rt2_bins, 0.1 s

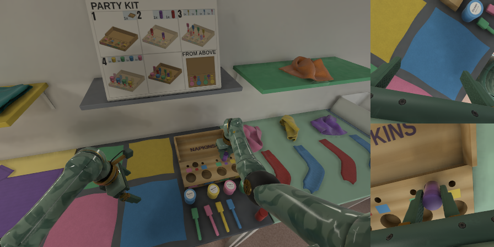R 530 -319 61, 1 -1 -100, 0 -100 1, 29. L 407 123 170, 11 -32 -94, -94 -35 1, 110. Base. Head -12 42. Camera 117 -18 709, 73 -16 -67, -21 -98 0

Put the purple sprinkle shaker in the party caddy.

0 128 128 129 128 128 128 213 128 128 128 128 128 128 0 128 128 128 128 128
